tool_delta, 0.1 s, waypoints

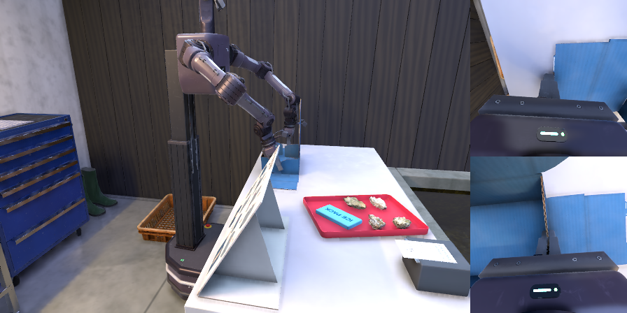R 207 507 1358, 41 91 -9, -22 0 -98, 3. L 319 530 1790, -2 100 1, -30 0 -95, 0. Base. Camera 1342, -1 31 95, 100 2 0

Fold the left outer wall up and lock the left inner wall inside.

R498501503501500498497 L501505501499500500500 B500500500
